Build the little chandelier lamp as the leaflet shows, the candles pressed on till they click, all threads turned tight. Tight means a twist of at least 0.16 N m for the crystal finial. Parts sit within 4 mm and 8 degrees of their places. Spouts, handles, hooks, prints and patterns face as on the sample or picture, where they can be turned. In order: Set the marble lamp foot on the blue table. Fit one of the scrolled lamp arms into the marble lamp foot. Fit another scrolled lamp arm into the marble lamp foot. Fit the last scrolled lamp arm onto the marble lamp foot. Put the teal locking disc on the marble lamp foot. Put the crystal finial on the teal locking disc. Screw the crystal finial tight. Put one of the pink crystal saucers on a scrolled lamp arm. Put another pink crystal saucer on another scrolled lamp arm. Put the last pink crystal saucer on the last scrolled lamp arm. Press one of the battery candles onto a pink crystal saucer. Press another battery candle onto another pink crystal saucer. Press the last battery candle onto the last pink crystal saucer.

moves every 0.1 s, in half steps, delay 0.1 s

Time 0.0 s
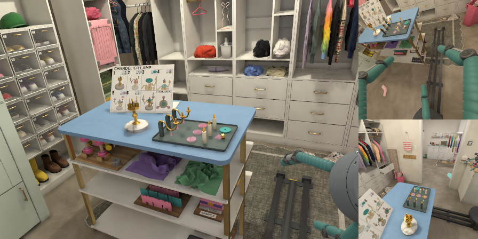C524 R556582349499561579594474521128e529526239

hold
R500496500
R500486500e500486500
R500470500e500468500
R500458500e500458500
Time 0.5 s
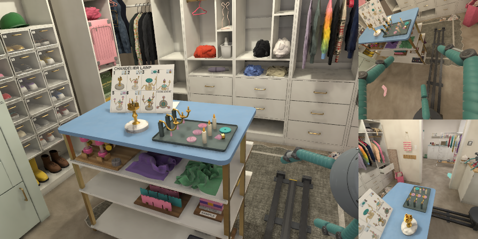C524 R556579349499561579594474521128e529525239

R500450500e498458499
R500450500e498460499
R500456500e500460500
R500460500e502460501
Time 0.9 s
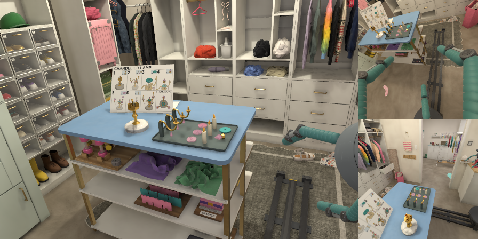C524 R556569349499561579594474521128e528516239

R500460500e500460500
R500460500e500460500
R499464502e500460500
R500464500e500460500
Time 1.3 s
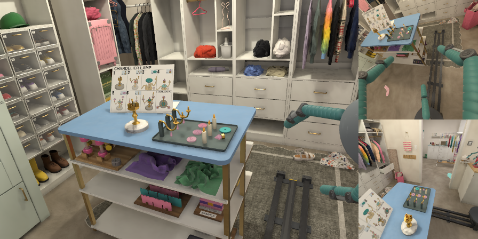C524 R556560350499561579594474521128e528507239

R500460500e500460500
R500460500e500460500
R500468500e502460501
R500480500e502466501
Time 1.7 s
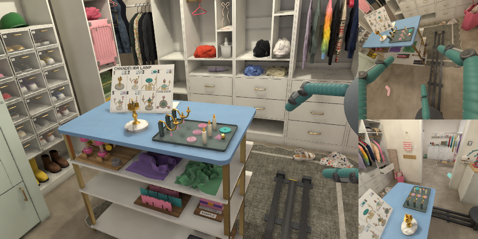C524 R556552349499561579594474521128e529499239

hold
hold
hold
hold
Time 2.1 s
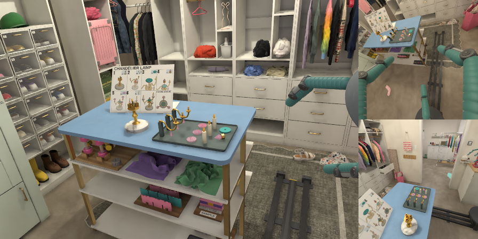C524 R556550349499561579594474521128e529494239

hold
hold
B502500501
B506500503
B510500505
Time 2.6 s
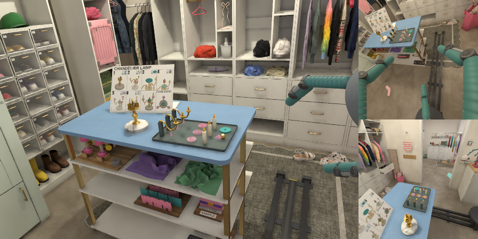C524 R556550350499561580594474521128e529494240

B513500507
B516500509
B520499511
B524499512
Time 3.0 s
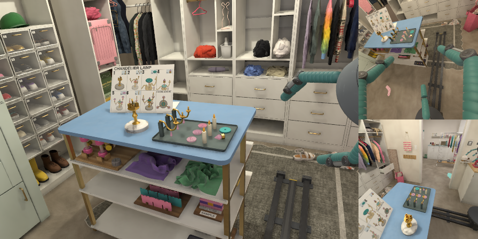C524 R556550357497561579594474523128e531494245

B527500514
B530499515
B533498517
B536497519
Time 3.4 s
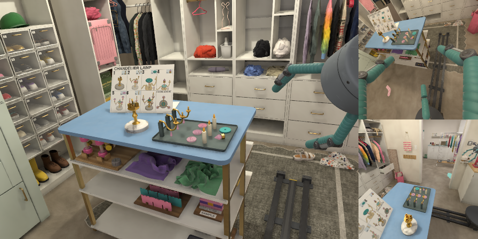C524 R557550371494561579593474527128e536494257

B540497521
B543496522
B546494523
B549494525
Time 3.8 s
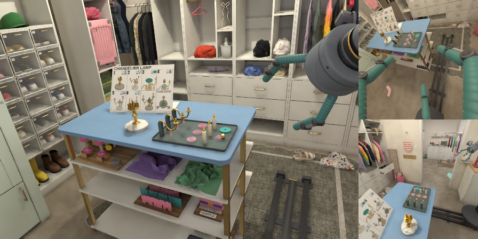C524 R558550390489561579591474533128e544494275

B552493526
B553491527
B556489529
B559488530
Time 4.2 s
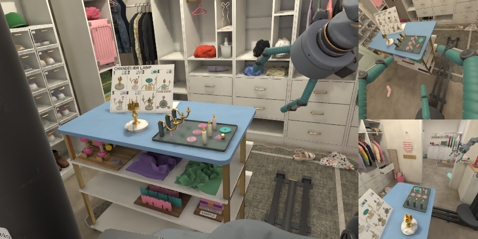C524 R558550415483561577588474540128e554494298

B561486531
B563484532
B565482533
B566479534
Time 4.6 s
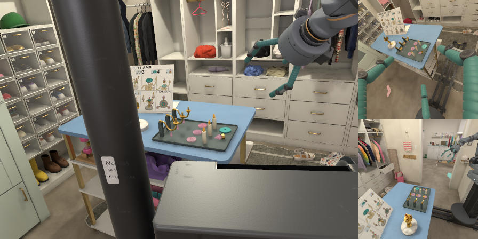C524 R559550443475561576584474548128e565494326

B566478535
B567476536
B567473536
B568471536
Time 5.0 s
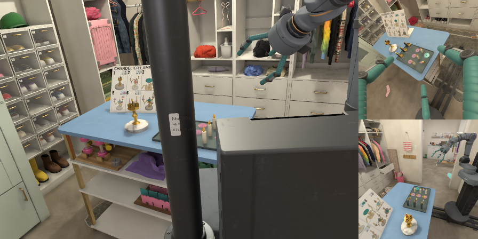C524 R559550474467561572578474557128e577494358

B568469537
B567467537
B566464537
B565463537
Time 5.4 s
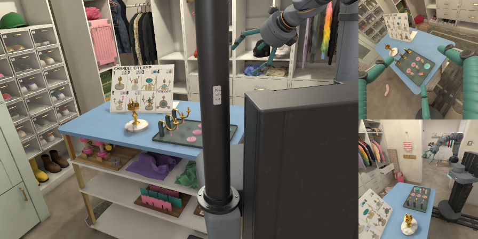C524 R560550504460561568571474565128e590494391

B565461538
B563459538
B561458538
B559457538
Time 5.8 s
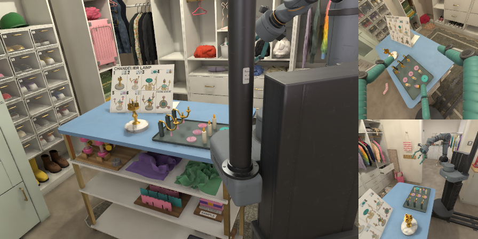C524 R560550533452561563563474573128e602494425

B557456537
B555455537
B552455536
B549455536
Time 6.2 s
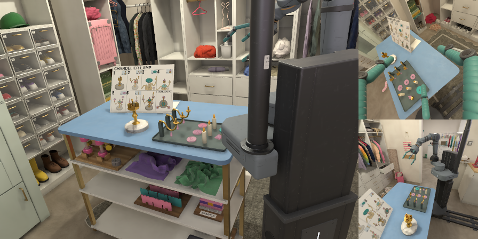C524 R560550560445561557555474580128e613494457

B546455535
B544455535
B542455534
B539455533
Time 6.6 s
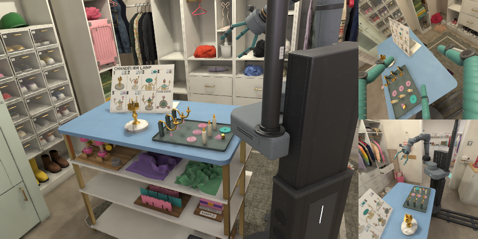C524 R559550581439561551546474585128e623494485

B536457532
B533458531
B530459530
B528461528
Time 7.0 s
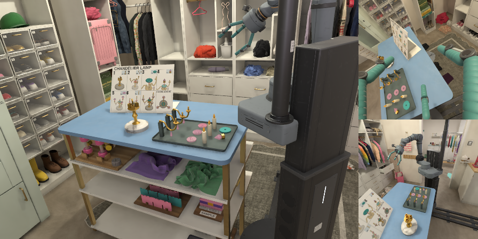C524 R558550599435561545537474589128e631494510

B526462527
B524464526
B522466525
B519468524
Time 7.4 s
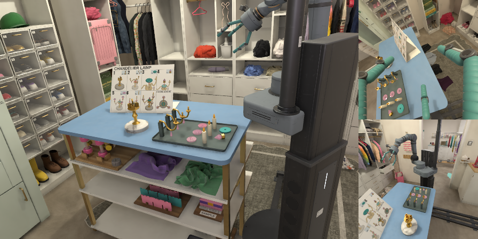C524 R557550612431561540530474592128e637494531

B517470522
B515472521
B513475519
B512477517
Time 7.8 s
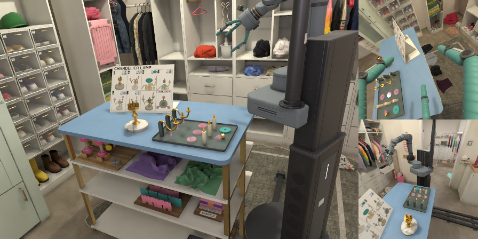C524 R556550622429561535524474594128e642494546

B510479515
B509481514
B508484512
B506487510
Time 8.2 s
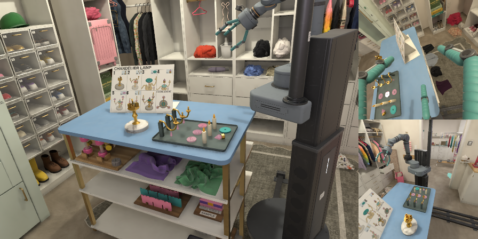C524 R556550627427561532520474595128e645494556

B504489509
B504491507
B503493505
B502496503
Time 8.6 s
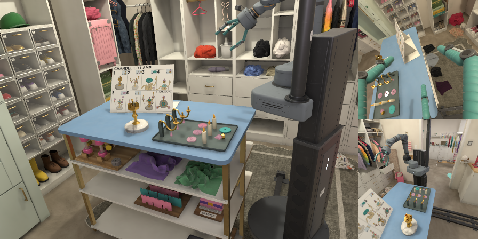C524 R555550630426561530517474595128e646494561

hold
hold
hold
hold
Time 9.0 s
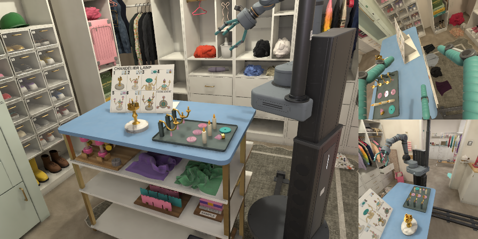C524 R555550630426561530517474595128e646494563

hold
hold
hold
hold
hold
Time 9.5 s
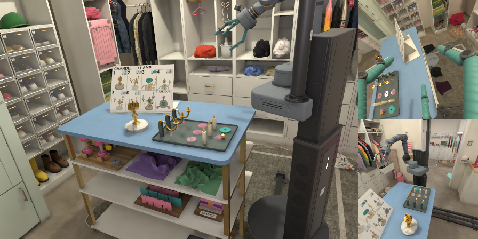C524 R555550630426561530517474595128e646494563

R494498501499500502500
R482496506497504505500
R467492512492506509500
R445486517486510515500
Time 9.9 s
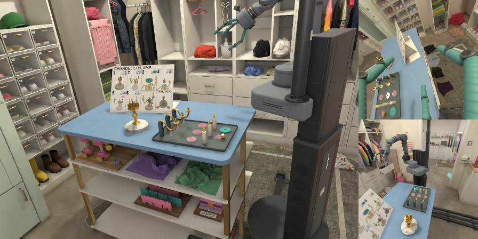C524 R553550631425559530519476595128e645494563

R426482525481514519500
R408480527478518524500
R392480527470522529500
R377482527465524530500
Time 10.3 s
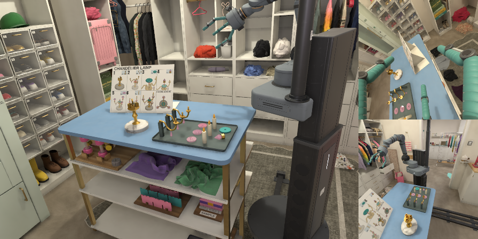C524 R535546636420552529532496595128e637495572

R367484525461528532500
R355492521454530533500
R348502514448534534500
R342514503443536531500
